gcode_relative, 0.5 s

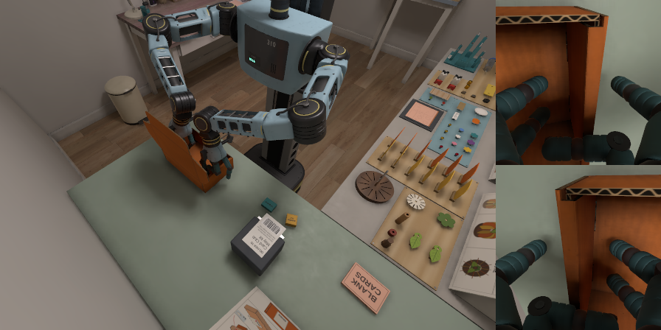R 480 -117 38, 16 -24 -96, 0 97 -24, 58, tips 19 -37 131, 19 37 130, -19 37 128, -19 20 81. L 478 111 42, 16 23 -96, -2 97 23, 57, tips 17 38 131, 19 -35 127, -19 -37 131, -19 -20 91. Base. Camera 752 514 752, -43 -40 -81, -68 73 0

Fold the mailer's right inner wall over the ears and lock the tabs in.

T1 G91 G1 X0.0 Y0.5 Z0.1 A0.0 B0.0 C0.0 S57.8
T1 M100 (ring) 0.0 -2.0 1.0
T2 G91 G1 X-0.2 Y0.4 Z0.0 A0.0 B0.0 C0.0 S57.3
T2 M100 (ring) 0.0 -1.8 -5.1
